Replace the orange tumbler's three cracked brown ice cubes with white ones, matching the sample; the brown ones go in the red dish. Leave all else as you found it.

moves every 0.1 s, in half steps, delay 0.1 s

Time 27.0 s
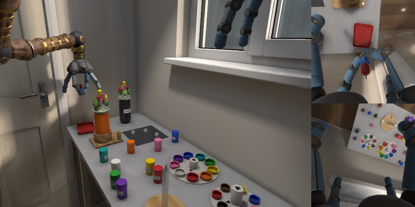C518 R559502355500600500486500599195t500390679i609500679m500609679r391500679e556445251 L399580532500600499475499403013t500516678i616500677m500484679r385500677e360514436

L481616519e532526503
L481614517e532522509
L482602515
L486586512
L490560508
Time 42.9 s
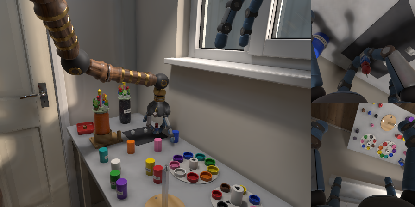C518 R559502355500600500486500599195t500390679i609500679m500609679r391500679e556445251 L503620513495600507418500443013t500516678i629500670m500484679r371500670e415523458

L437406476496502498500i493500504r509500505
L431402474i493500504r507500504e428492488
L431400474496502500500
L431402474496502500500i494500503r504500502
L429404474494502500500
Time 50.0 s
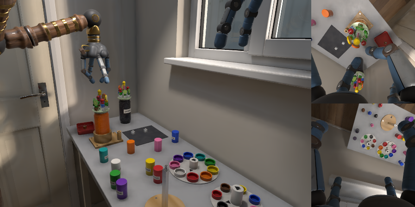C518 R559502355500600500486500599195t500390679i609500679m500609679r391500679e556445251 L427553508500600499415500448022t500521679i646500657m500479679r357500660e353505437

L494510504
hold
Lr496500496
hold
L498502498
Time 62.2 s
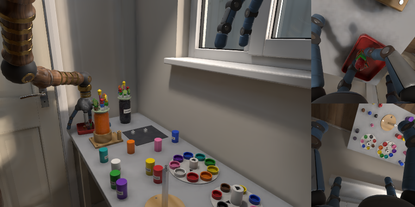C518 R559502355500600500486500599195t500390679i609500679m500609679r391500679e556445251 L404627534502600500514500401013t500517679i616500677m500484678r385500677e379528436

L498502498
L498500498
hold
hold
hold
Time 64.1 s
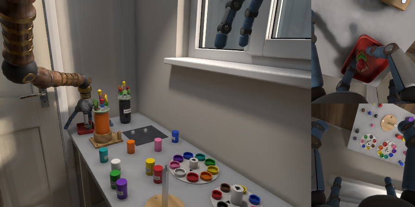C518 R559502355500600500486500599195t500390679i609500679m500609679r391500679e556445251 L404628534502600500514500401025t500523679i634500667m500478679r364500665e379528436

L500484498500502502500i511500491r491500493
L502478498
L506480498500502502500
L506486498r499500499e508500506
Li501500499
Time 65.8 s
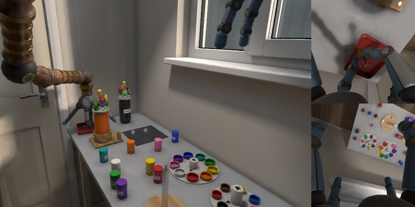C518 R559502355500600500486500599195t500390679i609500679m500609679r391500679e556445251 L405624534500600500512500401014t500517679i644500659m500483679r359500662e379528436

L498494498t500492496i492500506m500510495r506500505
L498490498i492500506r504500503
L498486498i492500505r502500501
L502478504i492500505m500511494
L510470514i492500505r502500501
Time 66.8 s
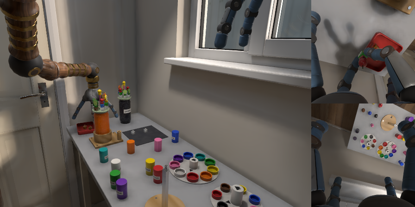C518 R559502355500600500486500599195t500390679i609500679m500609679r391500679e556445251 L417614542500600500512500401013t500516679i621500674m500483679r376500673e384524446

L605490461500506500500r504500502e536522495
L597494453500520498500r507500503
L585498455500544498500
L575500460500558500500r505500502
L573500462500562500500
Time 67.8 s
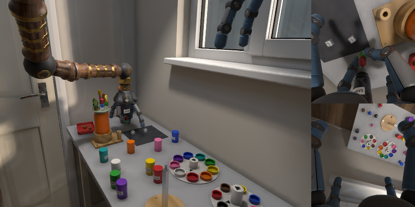C518 R559502355500600500486500599195t500390679i609500679m500609679r391500679e556445251 L464614523499600500438500422013t500516679i616500677m500483679r383500676e393525449

L530504489500514498500
L516502493
L506500496
hold
hold
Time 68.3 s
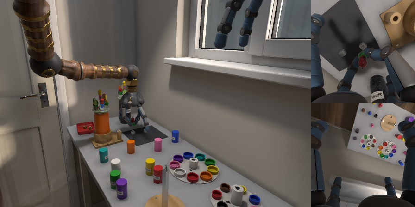C518 R559502355500600500486500599195t500390679i609500679m500609679r391500679e556445251 L470615521500600500430500428013t500516679i616500677m500483679r383500676e395525451

L498504498
L498514498
L498524498498500500500
L498528498
L498522498
L498514498
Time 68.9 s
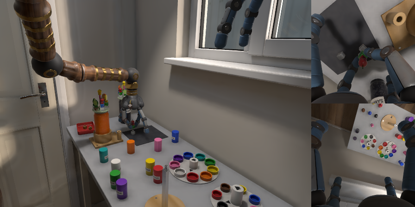C518 R559502355500600500486500599195t500390679i609500679m500609679r391500679e556445251 L470621521500600499430499428013t500516679i616500677m500483679r383500676e398526451

hold
hold
hold
hold
L498500496
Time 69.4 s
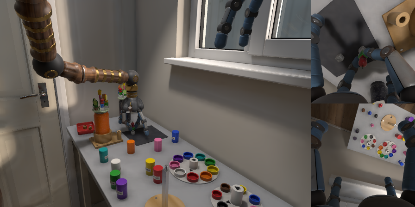C518 R559502355500600500486500599195t500390679i609500679m500609679r391500679e556445251 L470622521500600499430499428013t500516679i616500677m500483679r383500676e398526450

L498502496498500502500
L500504498
L500504498
L498504498
L498502498
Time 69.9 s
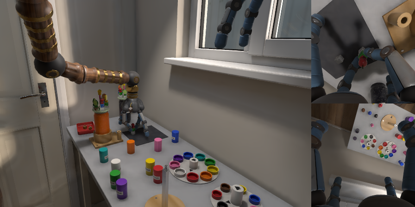C518 R559502355500600500486500599195t500390679i609500679m500609679r391500679e556445251 L470624521499600498430498428013t500516679i616500677m500483679r383500676e399526451

hold
hold
Lt500494497m500508496r501500501
Lt500498499m500503499r501500500
L498498498t500501500m500499500r500500499
Lt500501500m500499500r499500500
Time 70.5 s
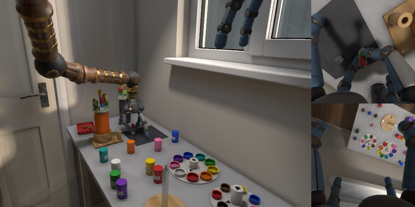C518 R559502355500600500486500599195t500390679i609500679m500609679r391500679e556445251 L470624521499600498430498428015t500517679i616500677m500482679r384500677e399526451

Lt500502500m500498500r499500500
Lt500502500m500498500
Lt500505500i505500498m500495500r495500498
Li517500491m500496500r483500491
Li520500488r481500489
Li519500488m500499500r485500490
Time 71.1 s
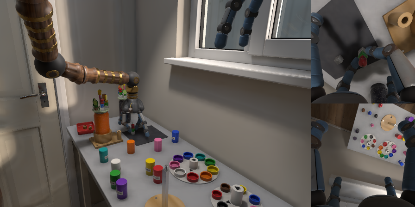C518 R559502355500600500486500599195t500390679i609500679m500609679r391500679e556445251 L470624521499600498430498428025t500522679i626500672m500478679r372500672e399526451

L498498498i514500490r490500492
L496504500498500494500i510500492r490500492
L492512504494500488500r492500493
L492514504494500490500i503500497
L494514502496500494500
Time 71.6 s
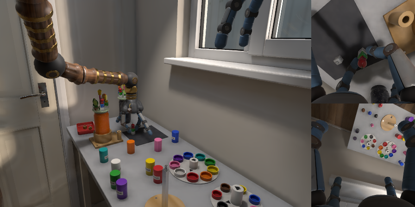C518 R559502355500600500486500599195t500390679i609500679m500609679r391500679e556445251 L469626522504600495430499428026t500523679i644500659m500477679r356500659e399526451

Li501500499r495500496
Lr495500496
hold
Lr498500498
Lt500496500m500503500
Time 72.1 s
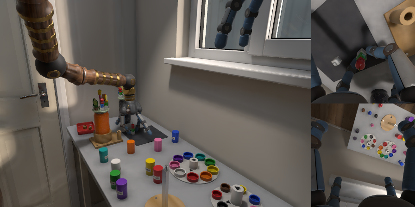C518 R559502355500600500486500599195t500390679i609500679m500609679r391500679e556445251 L469628522506600494430499428026t500523679i645500658m500477679r354500658e400526451

L498498498t500494500m500505500
Lt500494500m500505500
Lt500494500m500506500
Lt500494500m500506500
Lt500497498m500504498
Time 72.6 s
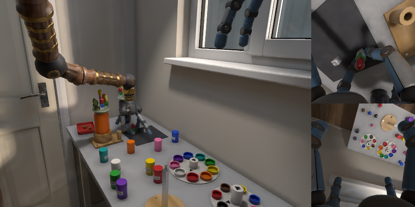C518 R559502355500600500486500599195t500390679i609500679m500609679r391500679e556445251 L469628522506600494430499428015t500516680i645500658m500482680r354500658e400526451

Lt500494496i497500503m500508495r503500503
Lt500491493i494500505m500513491r507500506
Lt500490494i492500506m500514491r507500506
L498496498i492500506m500515492r508500506
L498490498i492500506r508500506
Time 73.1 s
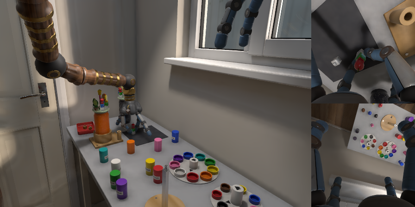C518 R559502355500600500486500599195t500390679i609500679m500609679r391500679e556445251 L469628522506600494430499428013t500515679i639500663m500483679r360500663e400526451

L498476498i492500505m500514493r508500506
L496458496i492500505r508500505e490498498
L490430494500502500500i492500505r508500505e476494497
L486402494500504500500i493500504r507500504
L482384493502508500500i493500504r508500504
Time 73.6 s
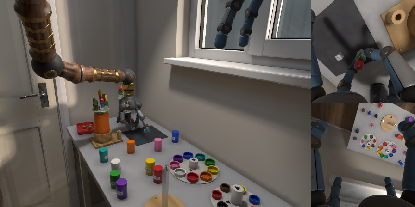C518 R559502355500600500486500599195t500390679i609500679m500609679r391500679e556445251 L468616522506600494429500429013t500515679i627500671m500483679r372500671e393525450

L480378491502512502500i493500504r507500504
L478376491500514504500i494500503r506500503
L476376491500514504500i494500503r505500502
L470378491500514502500
L462380487500514502500i497500502m500515492r503500501e462462513
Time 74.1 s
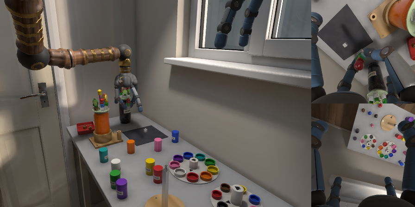C518 R559502355500600500486500599195t500390679i609500679m500609679r391500679e556445251 L462583520503600497422500437013t500515679i618500676m500483679r382500676e380515453

L445388482502514502500
L429400476502514502500
L409426471500514502500
L397454467500512502500
L403476469500510502500
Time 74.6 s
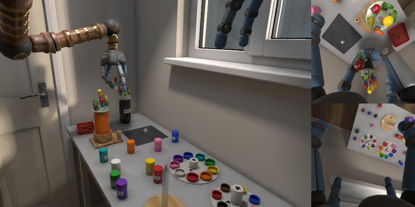C518 R559502355500600500486500599195t500390679i609500679m500609679r391500679e556445251 L443558515501600500414501448013t500515679i616500677m500483679r384500677e362507446

L419488473500508502500
L443496480
L466496487
L484498495
hold
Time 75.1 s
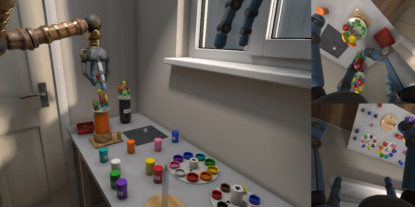C518 R559502355500600500486500599195t500390679i609500679m500609679r391500679e556445251 L427556510500600500412500452013t500515679i616500677m500483679r384500677e354506438

hold
hold
hold
hold
L498508498498500500500t500485491i503500498m500524485r497500499
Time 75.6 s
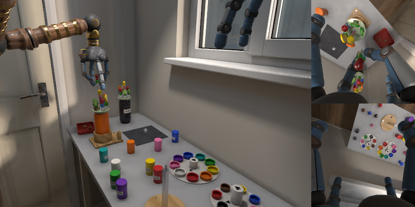C518 R559502355500600500486500599195t500390679i609500679m500609679r391500679e556445251 L427556510500600500412500452013t500515679i616500677m500483679r384500677e354506438

L498520498496500498500t500476484i504500498m500536474r496500498
L496540500494500496500t500474483i502500499m500539471r499500499
L494558500492498494500t500474482i499500500m500538471r501500500
L494570498492498494500i498500501r502500501e520532487
L496574498494498496500i498500501r502500501
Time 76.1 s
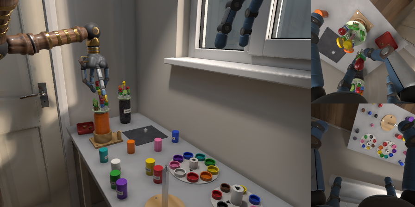C518 R559502355500600500486500599195t500390679i609500679m500609679r391500679e556445251 L426569510504600493413500451011t500515678i617500676m500484678r383500676e356511436

L500564494498500498500
L502548490
L504528486
L504512486
L502504490
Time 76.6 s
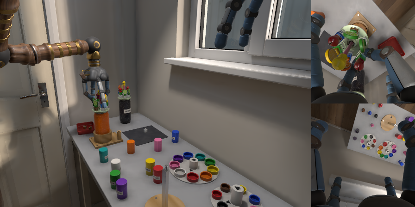C518 R559502355500600500486500599195t500390679i609500679m500609679r391500679e556445251 L427581508504600492413500451011t500515678i616500677m500484678r384500677e359515432

hold
hold
hold
L500498498
L500500498
L500502498
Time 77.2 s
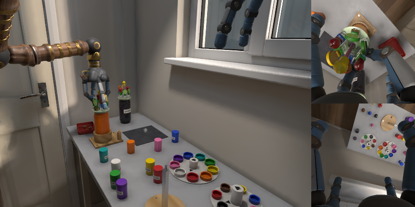C518 R559502355500600500486500599195t500390679i609500679m500609679r391500679e556445251 L428582508504600492413500451011t500515678i616500677m500484678r384500677e359516432

L500504498500500498500
L500504496
L500504494
L500508494
L500510494
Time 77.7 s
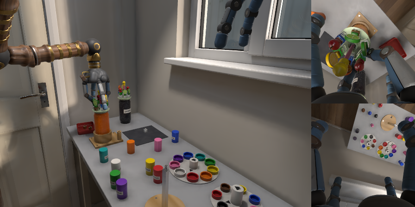C518 R559502355500600500486500599195t500390679i609500679m500609679r391500679e556445251 L428583507505600492413500451011t500514678i616500677m500484678r384500677e359516432

L502512494
L500512496
L500510496
hold
hold
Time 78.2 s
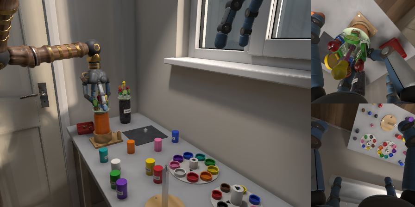C518 R559502355500600500486500599195t500390679i609500679m500609679r391500679e556445251 L428583507505600492413501451011t500514678i616500677m499484678r384500677e359516431

L500506498498500500500t500480488i499500500m501530480
L498500498t500493496i499500500m500511494
L498500498t500501500i501500500m500499500
L498500498i501500500
L498498498t500501500m500499500
Lt500502499m500498499
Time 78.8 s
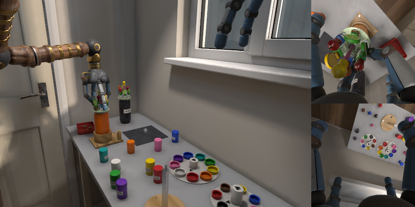C518 R559502355500600500486500599195t500390679i609500679m500609679r391500679e556445251 L428583508505599491413500451015t500517679i617500677m500482679r384500677e359516432

Lt500502499m500498499
Lt500502499
Li503500498m500499500r496500498
L496498504t500501501i516500491m500499501r485500492
L494496508t500501501i517500490r483500491
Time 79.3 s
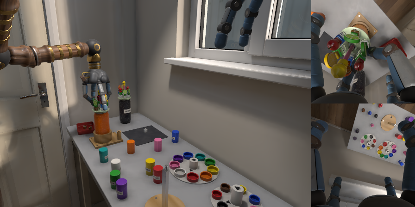C518 R559502355500600500486500599195t500390679i609500679m500609679r391500679e556445251 L428583508505600491413500451020t500520678i621500674m500480678r379500674e359516432

L492496512502500500500t500501501i517500490r483500490
L490492514t500501500i513500491r486500490
L490476510i511500492r488500491
L492456506t500501500i508500493r491500493
L494428502
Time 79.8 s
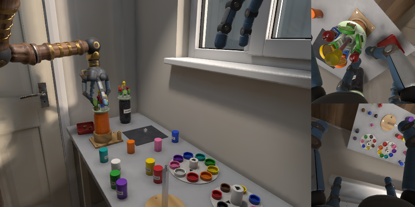C518 R559502355500600500486500599195t500390679i609500679m500609679r391500679e556445251 L426578512505600492413500451022t500521679i643500660m500479679r356500659e358513435

L498408498500502500500i503500497
L500408498500518502500
L500416496502538502500
L500424488504552502500
L499432476504562500500
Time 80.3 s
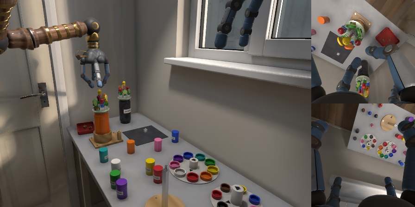C518 R559502355500600500486500599195t500390679i609500679m500609679r391500679e556445251 L426555511501600494403500474022t500521679i645500657m500479679r354500658e353501441

L501452456504564500500e474468497
L500474438506564500500e473482479
L500498430506562498500e473496465
L498516432504558498500e489528454
L500524444502550498500e497536456
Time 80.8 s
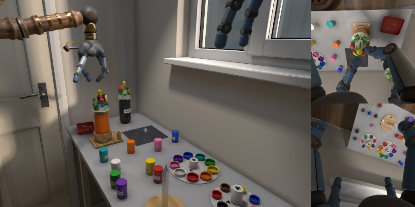C518 R559502354500600500486500599195t500390679i609500679m500609679r391500679e556445251 L426550496500600499406500534022t500521679i646500657m500479679r354500658e345499433

L501524458502538498500e493516468
L499522474500522500500e493504484
L498518486
L498508494
L498500496500500500500
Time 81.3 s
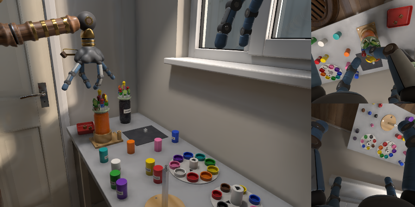C518 R559502355500600500486500599195t500390679i609500679m500609679r391500679e556445251 L427556490500600500414500551022t500521679i646500657m500479679r354500658e344501428

hold
hold
L498514498502500498500
L498534498504500496500
L498564496508500494500
L496590494512500494500
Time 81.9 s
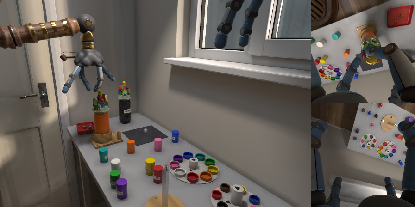C518 R559502355500600500486500599195t500390679i609500679m500609679r391500679e556445251 L427561490502600502414501552022t500521679i646500657m500479679r354500658e344505423

L498594496510500496500e524566437
L500580500506500498500e536568451
L504556504
L504532506r500500499
L504514506
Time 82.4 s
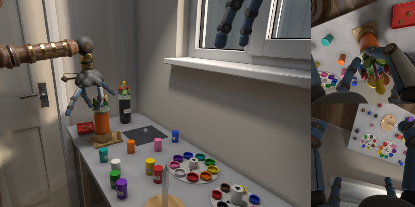C518 R559502355500600500486500599195t500390679i609500679m500609679r391500679e556445251 L427582491505600507415500552022t500521679i646500657m500479679r354500658e349516413

L500504504r499500499
Lm500499500r497500497
Lr497500497
Lr495500496
Lr497500497
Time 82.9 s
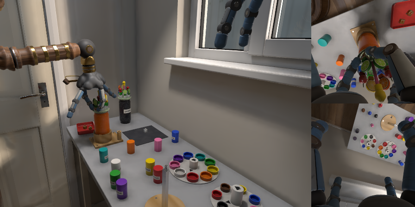C518 R559502355500600500486500599195t500390679i609500679m500609679r391500679e556445251 L428583492505600507415500552023t500521678i646500657m500479678r358500661e349516414

Lt500498500m500502500r496500496
Lt500496500m500504500
Lt500496500
Lt500496500m500505500
Lt500501500m500505500
L500500498t500499499m500501499
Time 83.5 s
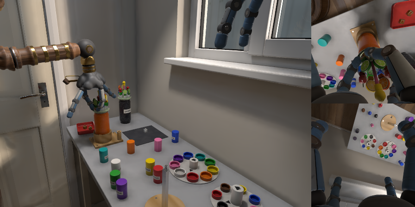C518 R559502355500600500486500599195t500390679i609500679m500609679r391500679e556445251 L428583492505600508414500552016t500518679i646500657m500482679r359500662e349516414

Lt500488493i497500503m500516490r497500497
Lt500476485i495500505m499531478r501500500
L498498498500500496500t500470479i492500506m499540468r504500503
L494496498497500484500i492500506r505500504
L490494498497500474500i492500506r504500503
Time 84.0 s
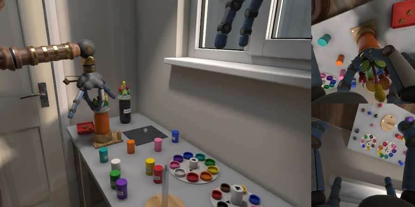C518 R559502355500600500486500599195t500390679i609500679m500609679r391500679e556445251 L428584492507600507415502552011t500515677i639500663m500484678r366500667e349517412

L492494496507500474500t500473481i492500505r503500502
L494496494519498481500i492500505m500540468
L500498490526498499500i492500505r501500501
L506498490527498515500i492500505
L508496494519498525500i492500505
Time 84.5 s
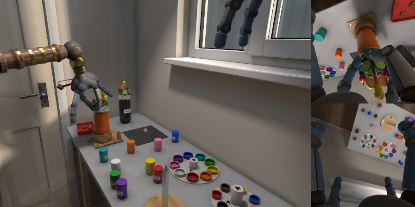C518 R559502354500600500486500599195t500390679i609500679m500609679r391500679e556445251 L427583491518596520415505552011t500515677i628500671m501484678r372500672e347519397

L506496496507496530500i491500504
L504496500495496526500i492500504
L500494502483498517500e528508565
L496496502474500501500
L494496502473500485500
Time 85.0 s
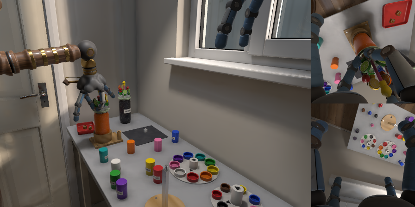C518 R559502355500600500486500599195t500390679i609500679m500609679r391500679e556445252 L428583492498598517415490551011t500515677i617500676m501484678r371500671e352520410

L490496502481500473500
L490496500493500468500
L492496496507500474500
L496498492519500483500
L500496492526498499500
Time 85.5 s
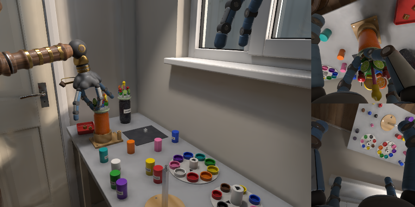C518 R559502355500600500486500599195t500390679i609500679m500609679r391500679e556445251 L427583492521597510415512552011t500515677i616500677m501484678r371500671e350522399

L504496492527498515500
L506496494519498525500
L506496496509496532500e517510537
L504494500495496526500
L502494502481498517500
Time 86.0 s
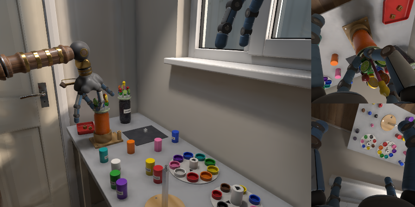C518 R559502355500600500486500599195t500390679i609500679m500609679r391500679e556445252 L428583491503597526415489551011t500515677i616500677m501484678r371500671e353524402

L496496502474500501500
L494496502474500487500
L494496500484500489500
hold
L498496496500500498500
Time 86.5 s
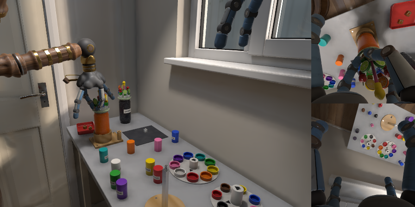C518 R559502355500600500486500599195t500390679i609500679m500609679r391500679e556445251 L428582492504600507414500552011t500515677i616500677m501484678r371500671e356524409

hold
hold
L494496498498500486500
L490496498497500472500
L490498498507500472500
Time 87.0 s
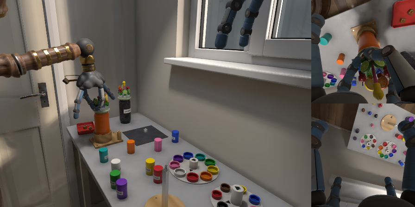C518 R559502355500600500486500599195t500390679i609500679m500609679r391500679e556445251 L428582492512599506415507552011t500515677i616500677m501484678r371500671e355525404

L494496494519498483500
L500496490526498501500
L504498490527498515500e505508464
L508498494519498525500
L508498498509496530500
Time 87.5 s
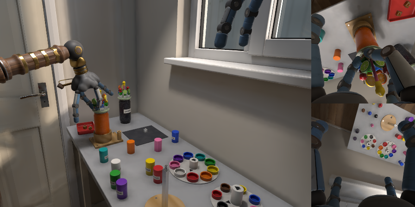C518 R559502354500600500486500599195t500390679i609500679m500609679r391500679e556445252 L427582491514596524415499552011t500515677i616500677m501484678r371500671e355527393

L504498502495496526500
L500496502483498517500
L496496500478500499500
L492496498481500483500
L492494496489500484500
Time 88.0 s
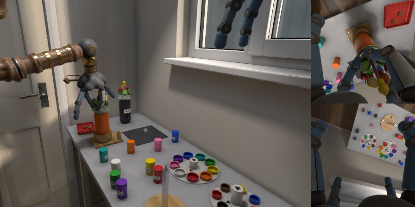C518 R559502355500600499486500599195t500390679i609500679m500609679r391500679e556445252 L428582492502599514414494551011t500515677i616500677m501484678r371500671e358528403

L496494496t500474482i499500500m498540467
hold
hold
hold
hold
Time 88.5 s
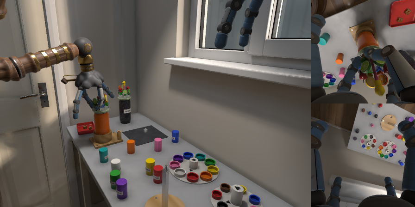C518 R559502355500600500486500599195t500390679i609500679m500609679r391500679e556445251 L428581491507599512414500552011t500515677i615500677m500485677r371500671e358528403

L496496494t500478486m500534474r501500500
L494490490t500484490m500527481
L489476484t500487492m500523485r502500501
L489456482t500489494m499519488r506500503
L492426488t500490495m499517490
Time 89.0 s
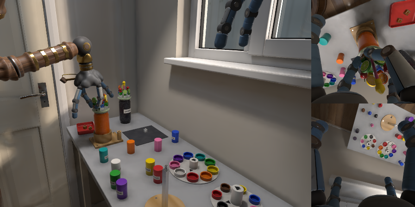C518 R559502355500600500486500599195t500390679i609500679m500609679r391500679e556445251 L426578489507599512414500552012t500516678i615500677m500485677r372500672e356527401

L494404496t500491495m499515491r505500503e467460543
L490400508t500491495m500513492r505500502e462448557
L483410525t500492496m500512493r504500502
L466440551498498500500m500511494
L448472576496496500500r503500501
